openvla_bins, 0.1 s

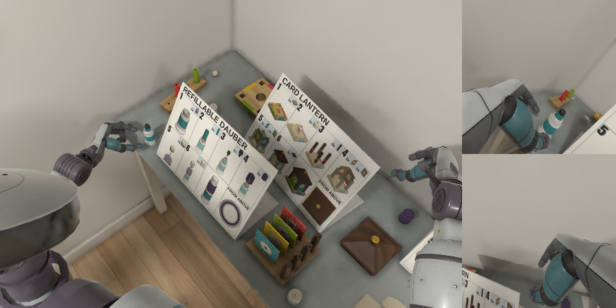R 457 28 1034, -35 3 93, 77 -56 31, 30, tips 21 23 153, 22 93 155, 9 54 93. L -335 -58 1384, 81 -1 59, 37 79 -49, 32, tips 21 -22 153, 22 -93 155, 8 -54 93. Base. Camera 1191, 0 -53 -85

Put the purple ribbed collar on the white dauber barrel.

144 136 132 117 135 126 66 128 128 128 128 128 128 128 128 128 128 128 129 128 128 128 69 128 128 128 128 128 128 128 128 128 128 128 128
